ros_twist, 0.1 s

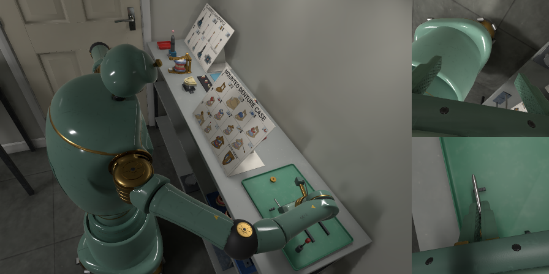R 576 -381 921, -1 42 -91, 100 3 0, 5. L 113 339 650, -8 -26 -96, 96 24 -15, 110. Base. Camera 59 -647 1744, 33 60 -72, 92 -37 11

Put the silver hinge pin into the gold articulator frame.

right_twist: {linear: {x: -0.032, y: 0.064, z: 0.229}, angular: {x: -0.74, y: -0.48, z: -0.28}}
right_gripper: {position: 0.000}
left_twist: {linear: {x: 0.000, y: 0.000, z: 0.000}, angular: {x: 0.00, y: 0.00, z: 0.00}}
left_gripper: {position: 0.110}
cmd_vel: {linear: {x: 0.000, y: 0.000}, angular: {z: 0.00}}
